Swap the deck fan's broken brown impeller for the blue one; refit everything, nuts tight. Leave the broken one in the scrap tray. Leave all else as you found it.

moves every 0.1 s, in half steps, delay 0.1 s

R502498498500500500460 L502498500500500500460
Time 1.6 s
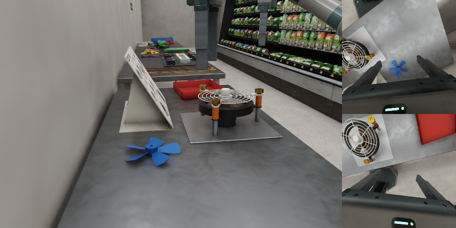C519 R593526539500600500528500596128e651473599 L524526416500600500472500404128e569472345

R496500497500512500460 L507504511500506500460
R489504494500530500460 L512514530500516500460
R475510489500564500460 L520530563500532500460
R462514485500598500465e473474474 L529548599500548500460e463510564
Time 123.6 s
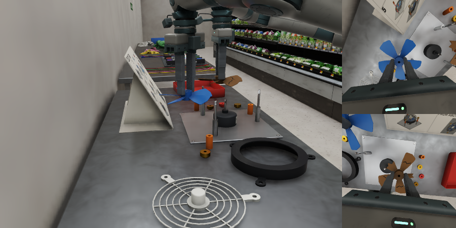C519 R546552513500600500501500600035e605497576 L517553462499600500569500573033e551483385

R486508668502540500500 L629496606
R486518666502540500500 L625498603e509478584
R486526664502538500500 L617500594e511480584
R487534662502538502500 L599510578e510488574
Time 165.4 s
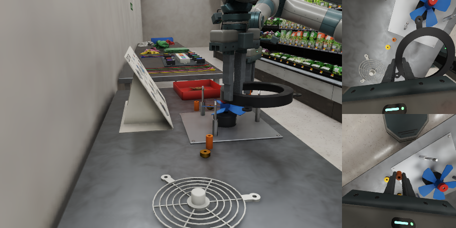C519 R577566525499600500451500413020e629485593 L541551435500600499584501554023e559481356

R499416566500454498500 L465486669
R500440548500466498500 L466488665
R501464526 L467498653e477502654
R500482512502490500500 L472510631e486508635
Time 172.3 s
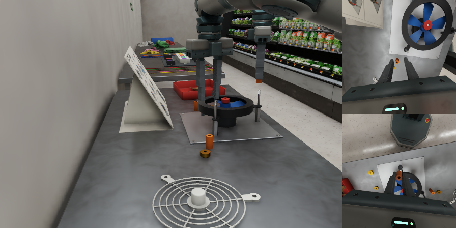C519 R579553492500600501476501403020e611472569 L529559450500600501595500531037e552487368

R502518498 L499594445498516500500
R502508500 L501598462
L501582478500506500500e494540485
L502558488e494528497
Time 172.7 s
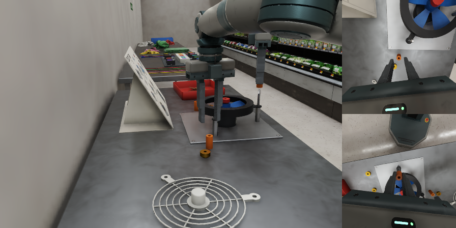C519 R579555492500600500476500403020e610473569 L529575442500600500597500525037e552496361

L503534496
L504516501
hold
hold
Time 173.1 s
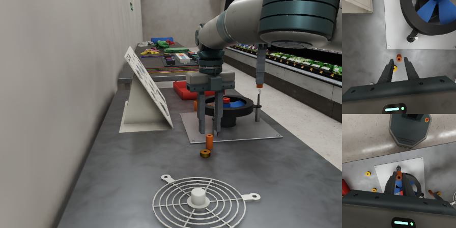C519 R579555492500600500476500403020e610473569 L529579442500600500597500524037e552498360

hold
hold
L502498500
hold
R504498503 L502498502
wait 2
L502498502
hold
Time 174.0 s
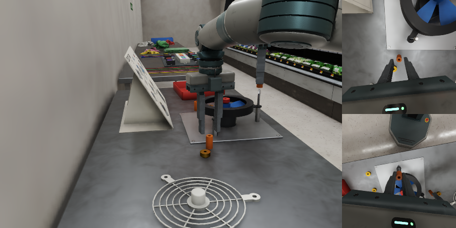C519 R579555492500600500476500403020e610473570 L529579442500600500597500524037e551498361

hold
R502504500 L502516502
R502508500 L504534503
R502514500 L504544503
R502516500 L502544500
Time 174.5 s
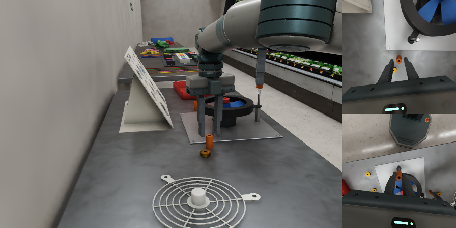C519 R579556492500600500476500403020e610474570 L529584442500600500597500524037e551500361

R502514500 L502534500
R502512500 L502524500
hold
L502504500500500500463
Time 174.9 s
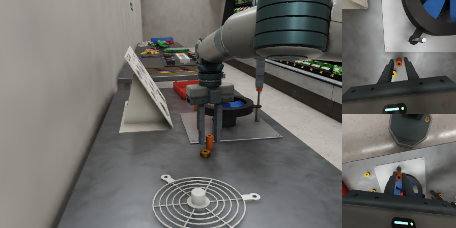C519 R579559492500600500476500403020e609475570 L529589442500600500597500524037e550503362

hold
L502498500
hold
L502494500
L502480500
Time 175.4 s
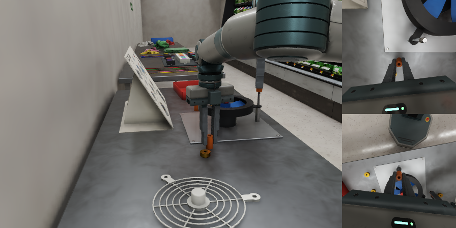C519 R579559492500600500476500403020e609475570 L529589442500600500597500524020e550503362

L504456501
R504498501 L505418507500504500500
L510386517500510500500e508442515
L514362534500516500500e510424530
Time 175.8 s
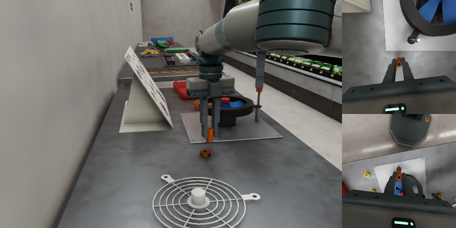C519 R579559492500600500476500403020e609475570 L529578443500600501597500522020e551498362

L520354549498524500500e508422545
L529362566498534500500
L534382579498542500500
L534420577500540500500
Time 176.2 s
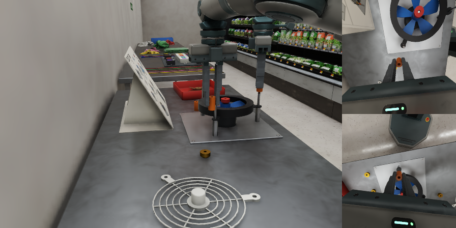C519 R579559492500600500476500403020e609475570 L533556453500600500600500505020e552486370

L528456564500532500500
L518492543500522500500
L511514522
L507524509
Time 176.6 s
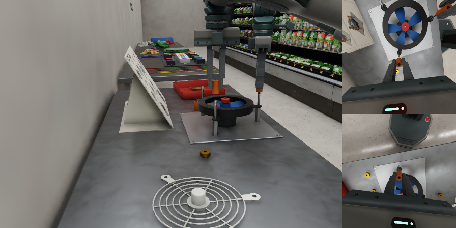C519 R579559492500600500476500403020e609475570 L536552462500600499600500490020e551484378

L504520503
L502512500
hold
hold
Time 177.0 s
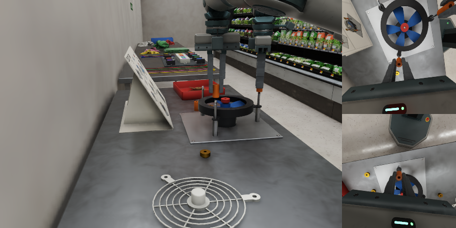C519 R579559492500600500476500403020e609475570 L536555462500600500599500490020e551485378

hold
R502502500 L502502500
R502506500 L502508500
R502510500 L502514500
R502514500 L502516500
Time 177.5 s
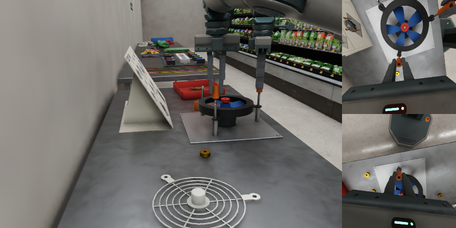C519 R579560492500600500476500403020e609475570 L536556462500600500599500490020e550486378

R500512498 L502514500
R502510498 L502512500
hold
hold
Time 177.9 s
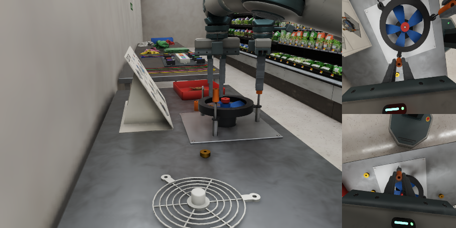C519 R579561492500600500476500403020e608476570 L536558462500600500599500490020e550487378

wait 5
L502498498
hold
hold
R502504502500458500500 L500502498
R503502504500430500500 L500506498
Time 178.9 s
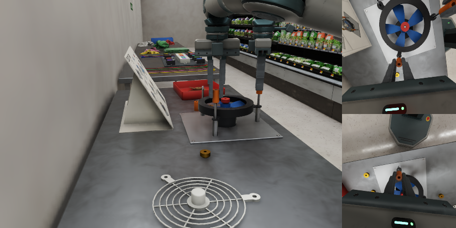C519 R579561492500600500477500403020e608477570 L536558462500600500599500490020e550488378

R502500498500468500500e497512506 L502512498
R501496494500524500500 L502514498
R499496496500510500500 L502514498
R496496499500470500500 L502510498e499500504
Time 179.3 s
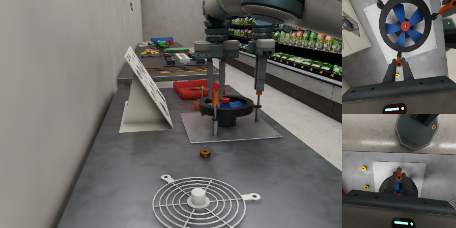C519 R579561492500600500490500401020e608477570 L536560462500600500599500490020e550489378

R502498502500488500500 Le499500504
R508500499500536500500
R508502499500556502500
R502502498e503488494
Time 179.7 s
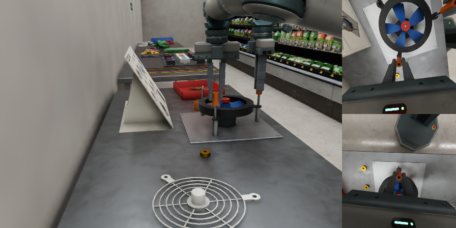C519 R579561492500600500488500401020e608477570 L536561462500600500599500490020e550488378

R500502500
hold
hold
hold
